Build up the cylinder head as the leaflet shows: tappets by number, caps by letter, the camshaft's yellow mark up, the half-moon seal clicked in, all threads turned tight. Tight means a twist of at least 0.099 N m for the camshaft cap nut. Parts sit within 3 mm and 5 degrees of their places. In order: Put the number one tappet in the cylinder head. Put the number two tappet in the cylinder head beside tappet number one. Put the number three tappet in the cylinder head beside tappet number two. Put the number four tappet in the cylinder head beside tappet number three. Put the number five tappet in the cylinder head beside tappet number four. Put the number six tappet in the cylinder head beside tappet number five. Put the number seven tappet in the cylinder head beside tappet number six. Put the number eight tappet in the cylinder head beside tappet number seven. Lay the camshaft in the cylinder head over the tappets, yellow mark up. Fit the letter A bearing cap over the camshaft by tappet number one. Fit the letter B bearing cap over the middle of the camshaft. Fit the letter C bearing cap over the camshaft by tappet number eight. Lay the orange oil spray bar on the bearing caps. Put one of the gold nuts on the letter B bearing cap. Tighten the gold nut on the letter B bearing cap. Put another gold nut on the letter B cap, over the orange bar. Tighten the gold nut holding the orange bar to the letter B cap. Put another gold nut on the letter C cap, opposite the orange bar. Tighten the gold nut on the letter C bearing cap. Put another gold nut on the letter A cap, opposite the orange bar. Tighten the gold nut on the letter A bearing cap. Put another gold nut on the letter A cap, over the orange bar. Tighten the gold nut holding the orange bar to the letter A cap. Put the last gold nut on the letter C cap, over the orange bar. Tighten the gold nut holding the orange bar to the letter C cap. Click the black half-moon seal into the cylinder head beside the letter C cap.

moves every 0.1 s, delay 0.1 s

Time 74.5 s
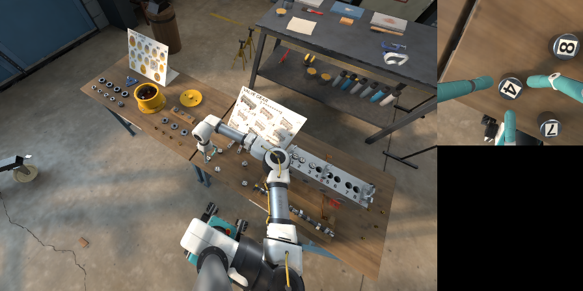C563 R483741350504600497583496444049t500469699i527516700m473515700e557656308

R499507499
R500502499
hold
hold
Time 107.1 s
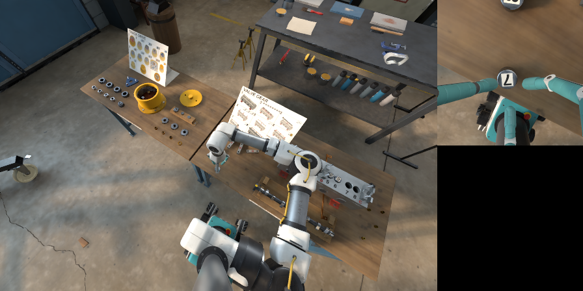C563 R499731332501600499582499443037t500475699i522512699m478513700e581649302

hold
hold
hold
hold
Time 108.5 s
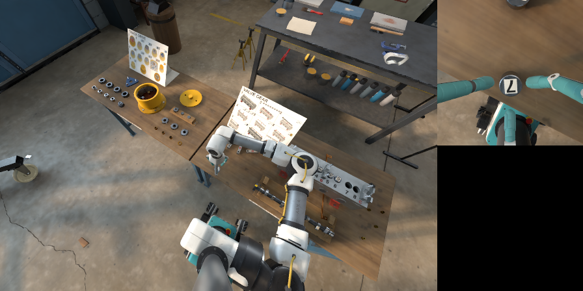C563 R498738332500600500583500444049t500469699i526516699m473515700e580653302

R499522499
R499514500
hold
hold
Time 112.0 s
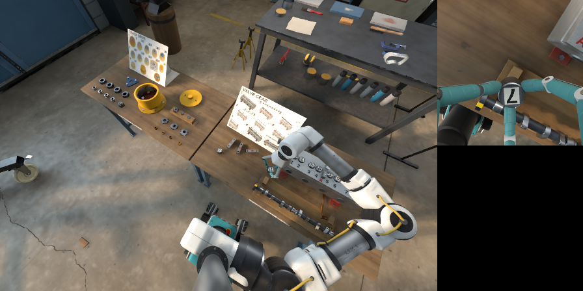C563 R573708318500600500582500443028t500482698i518511699m482510699e631640251

R583470484e516497444
R584471484
R584473484
R585475484
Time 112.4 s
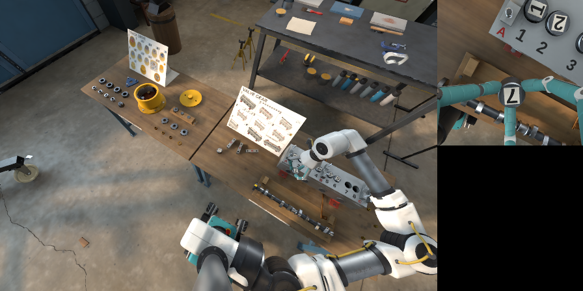C563 R597700313500600500582500443028t500482698i518511699m482510699e636638233

R585478483
R586481483
R587485483e502500479
R588489483500499499500
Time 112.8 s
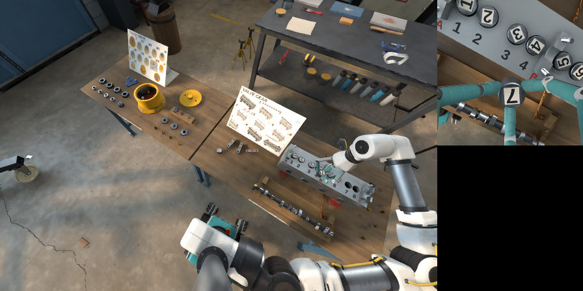C563 R628691307500600500582500443028t500482698i518511699m482510699e638639221

R588492483
R581506484
R569527486500500499500t500523492m536482483
R550544490
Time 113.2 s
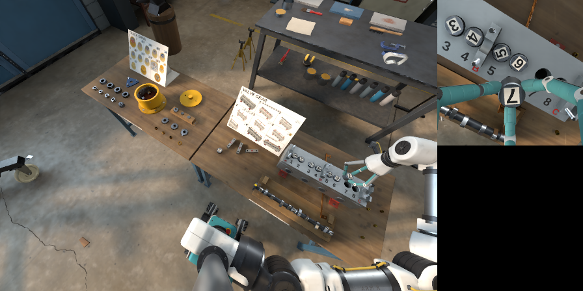C563 R657690302499600500583501444028t500482698i518511699m482510699e638640218

R528551493
R512541497
R502524499
hold
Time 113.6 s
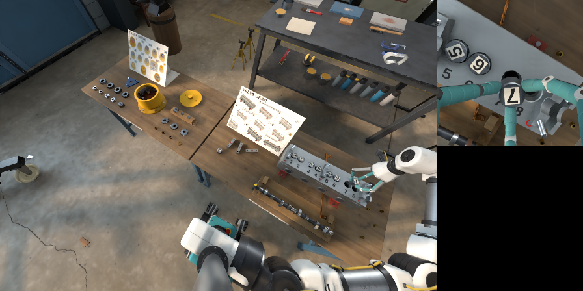C563 R670705299499600499583500444028t500482698i519511699m482511699e638645217

hold
hold
Ri465482484
hold
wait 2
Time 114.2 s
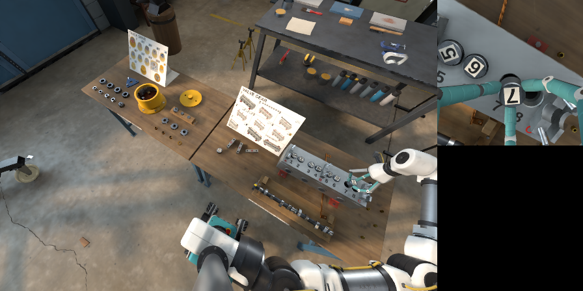C563 R670708299500600500583500444028t500482698i519511699m482511699e638646217

R497498500
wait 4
R499499499
R498501499
R498504498e500498498
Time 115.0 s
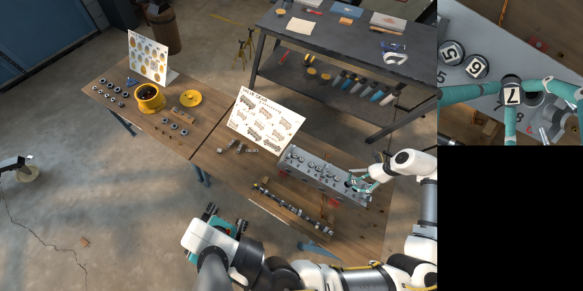C563 R670708300500600500583500444028t500482698i519511699m482511699e638646217

R498505498t500522493i464482483e500501498
R498505498e500501498
R498505499
R498505499
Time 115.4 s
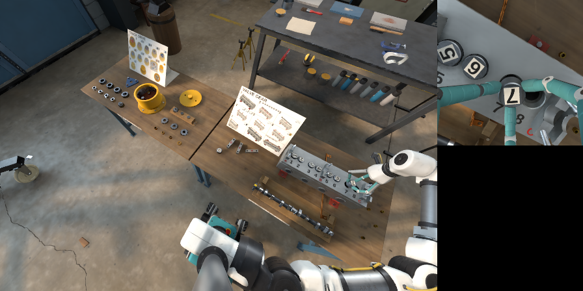C563 R670709299500600500583500444028t500482698i518512699m482511699e638645216

R498505499
R498505499
R498505499
R498505499
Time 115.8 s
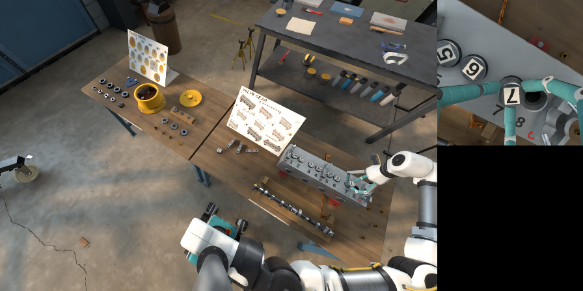C563 R670711299500600500583500444028t500482698i518512699m482511699e638646216

R499505499
R498505500
hold
R498500500
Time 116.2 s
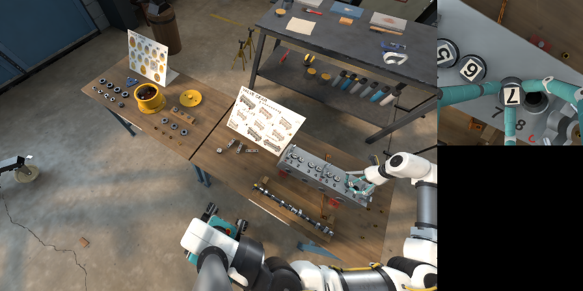C563 R670713299500600500583500444028t500482698i518512699m482511699e638646215

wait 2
Rt500511497i481490493m519491493
Rt500501500i500500501m500500501
Rt500499500i501500500m499500500
Rt500498500i501501500m499501500
